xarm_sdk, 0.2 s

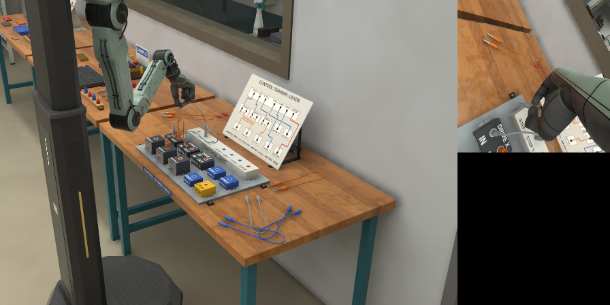R 478 238 157, 0 -24 -97, 87 48 -12, 0, tips 23 43 129, 25 66 131, 8 54 76, -14 52 67. Base. Camera -572 -1848 1078, 47 76 -44, 85 -52 1
arm.set_servo_cartesian([477.6, 238.0, 157.3, -173.1, 11.8, 120.0])
arm.set_gripper_position(0)
arm.move_thumb(23.4, 42.5, 128.9)
arm.move_index(24.6, 66.2, 131.3)
arm.move_middle(8.0, 53.8, 75.9)
arm.move_ring(-13.5, 51.6, 67.2)
base.move(0.0, 0.0, 0.0)

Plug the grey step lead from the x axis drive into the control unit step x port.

arm.set_servo_cartesian([485.9, 225.3, 158.7, -172.6, 20.0, 117.2])
arm.move_thumb(25.1, 59.2, 119.8)
arm.move_index(27.9, 50.7, 121.2)
arm.move_middle(8.0, 53.9, 75.8)
arm.move_ring(-13.5, 51.6, 67.1)
base.move(0.1, 0.0, 0.0)
